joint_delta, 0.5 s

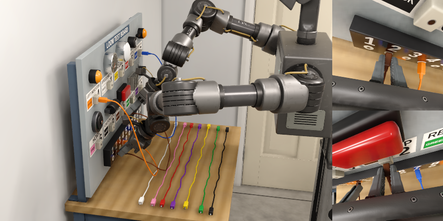R joints 111 -1 -122 89 -52 -21 7, 667 4 194, 67 11 -73, -3 -99 -17, 13. L joints 95 27 -116 101 -40 -36 -24, 661 155 98, 67 -15 -73, -3 -98 17, 13. Torso joints 738. Base. Camera 253 1610 890, 16 -91 -39, -99 -17 0

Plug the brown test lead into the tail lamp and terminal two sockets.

R501501501504499499502515 L500499500502499498502511 B499500500
